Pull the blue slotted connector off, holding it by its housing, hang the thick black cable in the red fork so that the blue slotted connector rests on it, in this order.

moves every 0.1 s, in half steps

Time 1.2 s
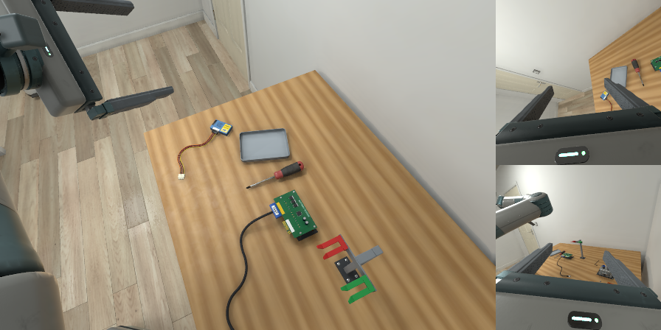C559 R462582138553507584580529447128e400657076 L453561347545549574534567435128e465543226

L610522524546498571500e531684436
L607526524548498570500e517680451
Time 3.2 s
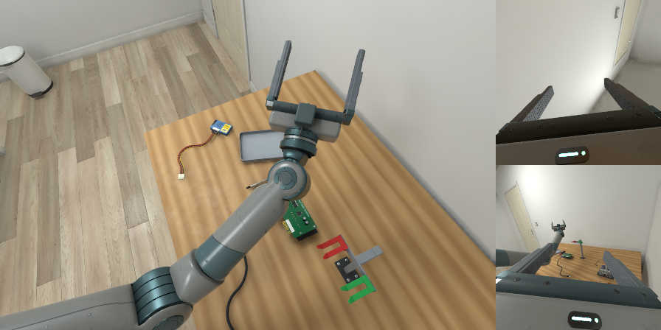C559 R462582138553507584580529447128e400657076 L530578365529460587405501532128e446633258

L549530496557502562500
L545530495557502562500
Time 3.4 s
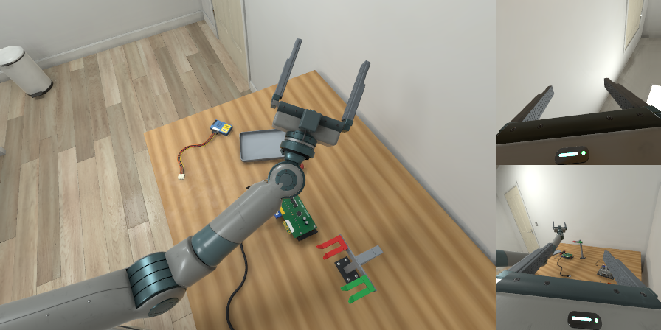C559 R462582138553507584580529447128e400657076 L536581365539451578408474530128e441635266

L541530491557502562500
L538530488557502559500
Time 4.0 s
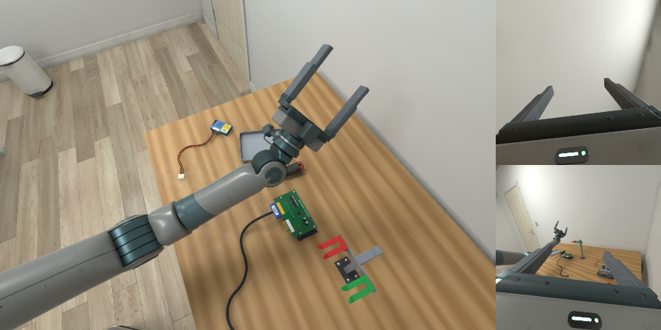C559 R462582138553507584580529447128e400657076 L545589362566445552433426506128e426635288

L524536476557506554500
L523536472557508554500
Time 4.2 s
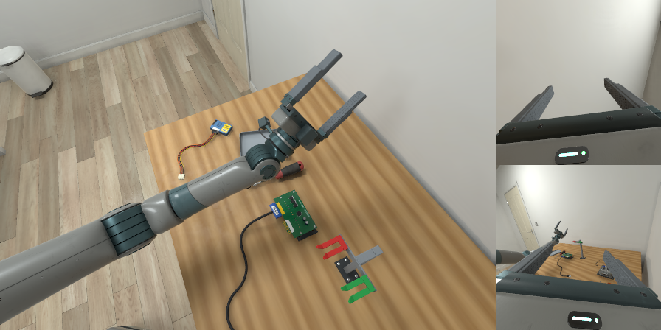C559 R462582138553507584580529447128e400657076 L547592361574448543445417495128e421633294

L520538469557508554500
L515540468557508554500
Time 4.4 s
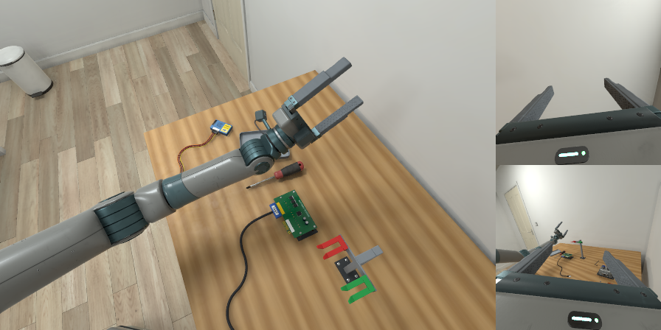C559 R462582138553507584580529447128e400657076 L549595359580452536454412485128e416630300

L512542465555508552500
L511546464554510554500
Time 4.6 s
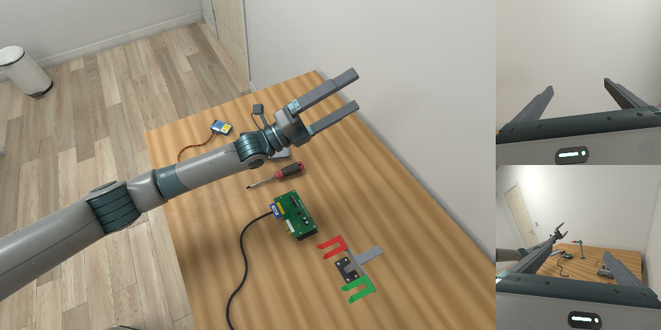C559 R462582138553507584580529447128e400657076 L550598356587460527467410472128e412627306

L508548461554510554500
L502550459554510554500
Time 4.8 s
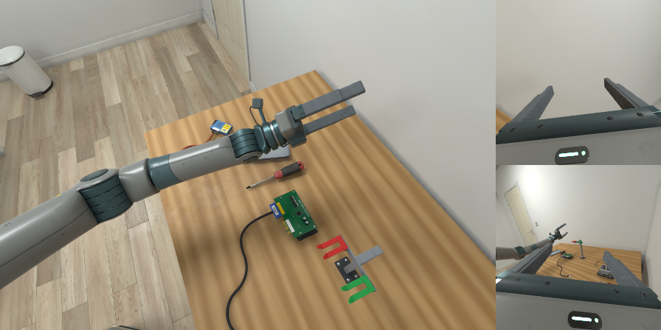C559 R462582138553507584580529447128e400657076 L551603353594472518482412457128e408622311

L496554456552510553485
L491558454551510554500
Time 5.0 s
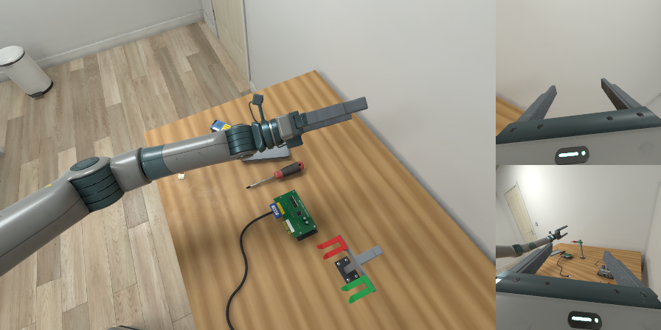C559 R462582138553507584580529447128e400657076 L551608350598484513494417444113e404617315

L483560453551508554485
L473562452548508554500
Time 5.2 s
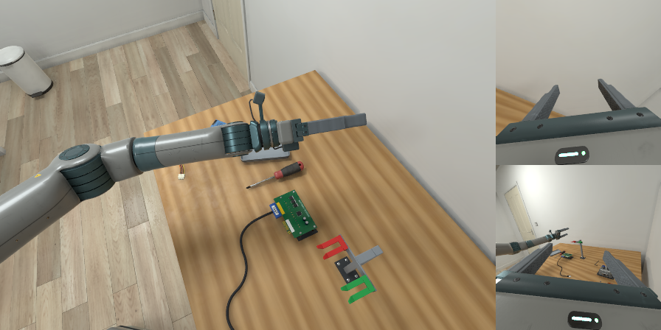C559 R462582138553507584580529447128e400657076 L551613346600497510504426433098e401611320

L465566449547508556485
L455570449545506554500
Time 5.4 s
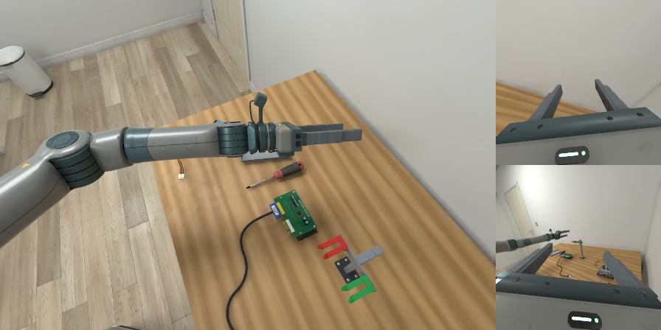C559 R462582138553507584580529447128e400657076 L549617343599507508511433426083e398604323

L445572448542504554484e473408533
L432578447540502555500e473414527
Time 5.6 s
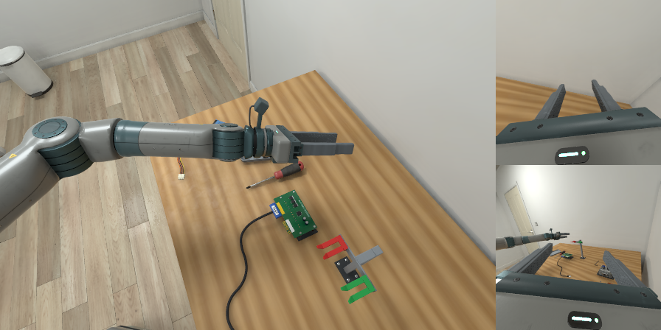C559 R462582138553507584580529447128e400657076 L545624338597524510521448417067e395597326

L421578447535502556485e477418522
L409582445531500558500
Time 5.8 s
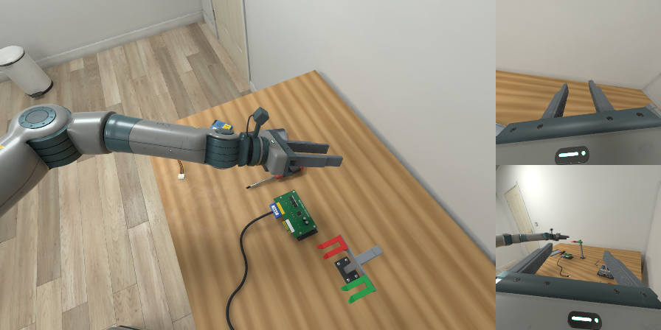C559 R462582138553507584580529447128e400657076 L539630335592537513528460413052e393590328

L401584446526500558500
L392590443521500557500
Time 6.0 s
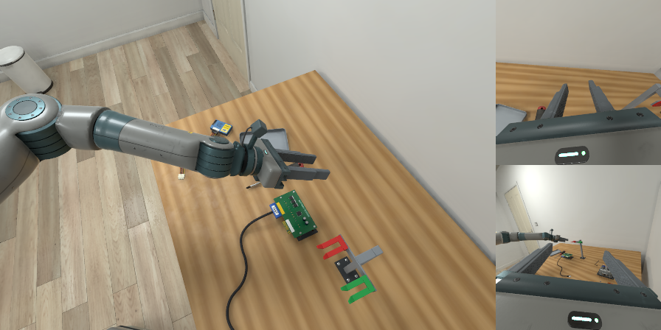C559 R462582138553507584580529447128e400657076 L531637330585550517534471410052e392585329

L387592444516500557500
L382592442512500559500
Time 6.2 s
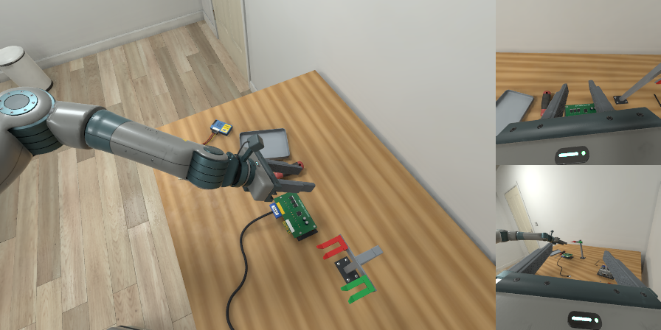C559 R462582138553507584580529447128e400657076 L522645326577561519538481409052e390581330

L381592441507500558500
L384584441504500555500
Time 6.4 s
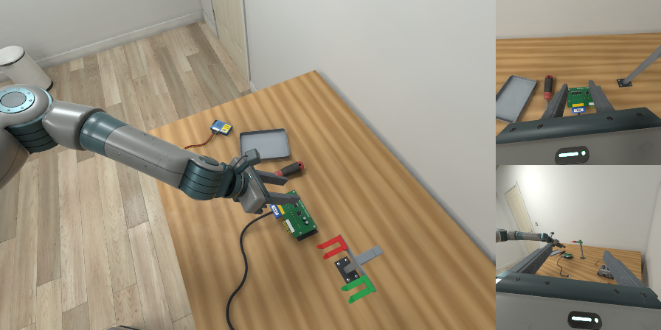C559 R462582138553507584580529447128e400657076 L513652322566572521541489409052e390580330

L386578441501502552500
L404562448500504545500
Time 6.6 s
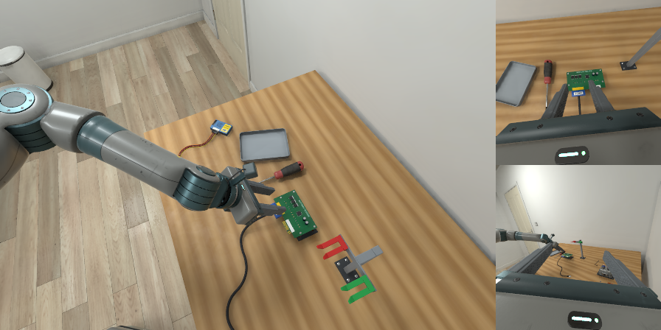C559 R462582138553507584580529447128e400657076 L507657319558578522541494409052e390580330

L427544458498504536500
L453526471
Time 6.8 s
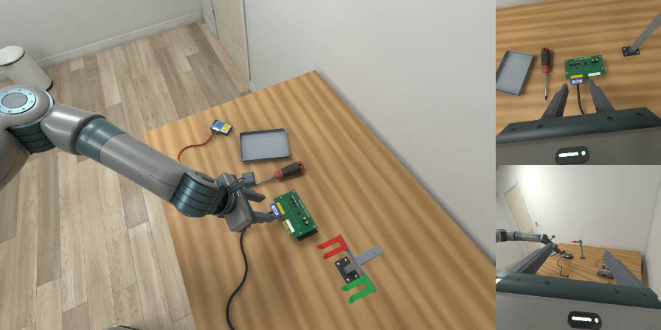C559 R462582138553507584580529447128e400657076 L499662315548585521541499409052e390580330

hold
hold
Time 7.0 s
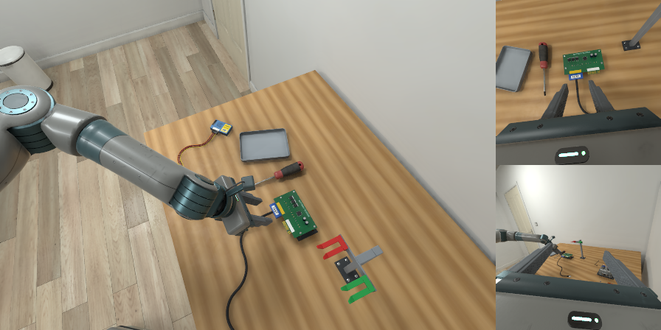C559 R462582138553507584580529447128e400657076 L497663314546586520540500408052e390580330

hold
L497498497
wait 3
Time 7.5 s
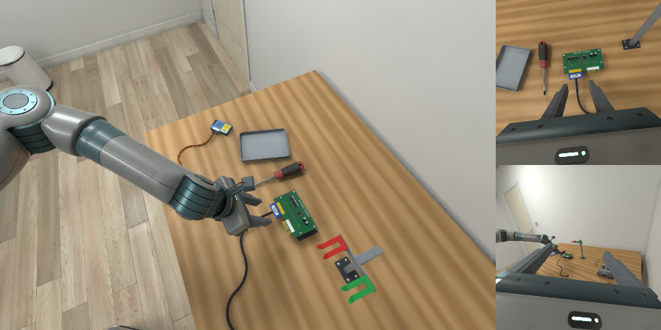C559 R462582138553507584580529447128e400657076 L497664313546587520540500408052e390581330

hold
L497494497
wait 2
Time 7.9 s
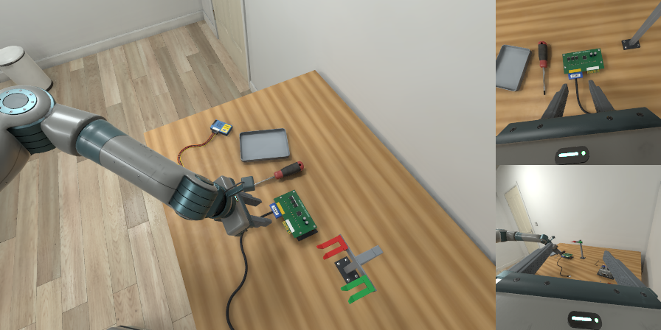C559 R462582138553507584580529447128e400657076 L497663313546587520540500408052e390580330

hold
hold
L501504501
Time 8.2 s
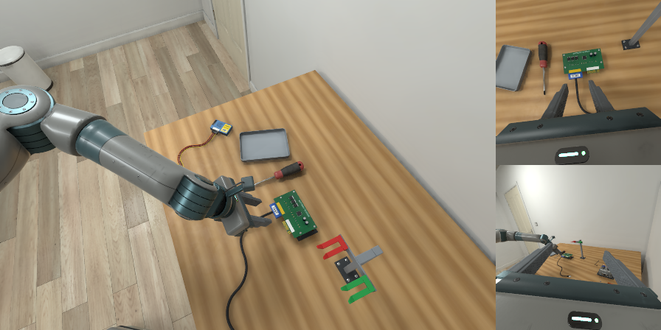C559 R462582138553507584580529447128e400657076 L497663313546587520540500408052e390580330

L507512507
L516528515
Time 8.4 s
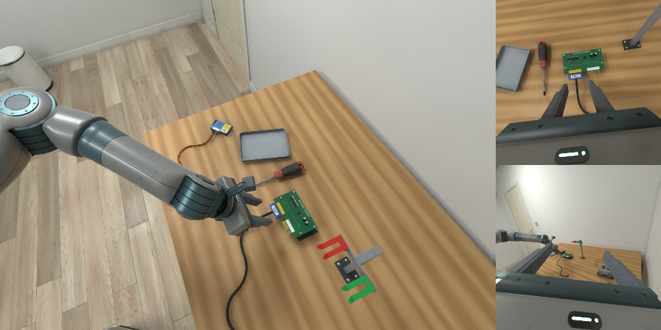C559 R462582138553507584580529447128e400657076 L498665314546587520540500408052e390581330

L525542523500500503500
L530550524
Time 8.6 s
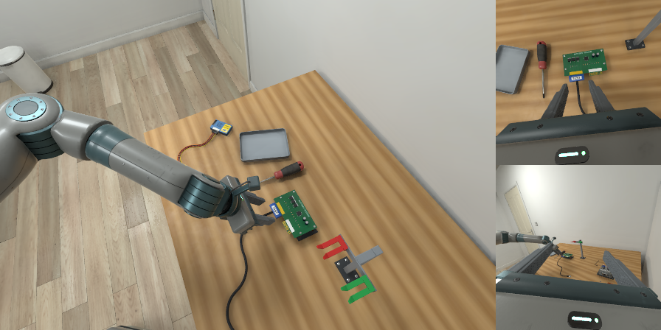C559 R462582138553507584580529447128e400657076 L500668316545587520540500408052e391584330

L529550521
L525546514
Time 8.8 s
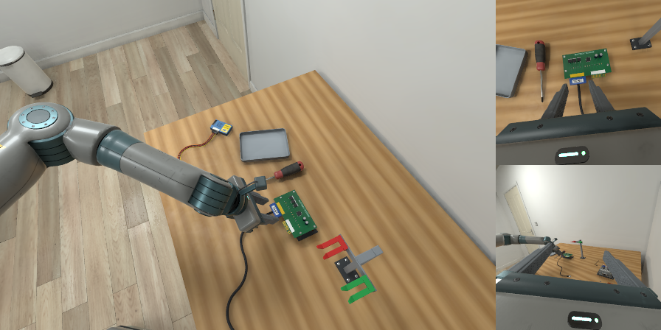C559 R462582138553507584580529447128e400657076 L502673318544587520540500408052e393589328

L522538509501500499500
L516530506
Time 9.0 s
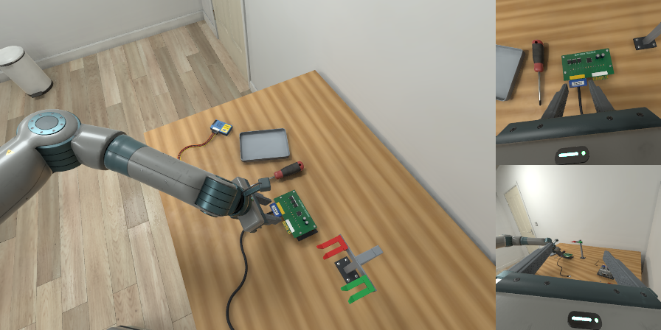C559 R462582138553507584580529447128e400657076 L504675318544587520540500408052e395593327

L510522504
L506514503
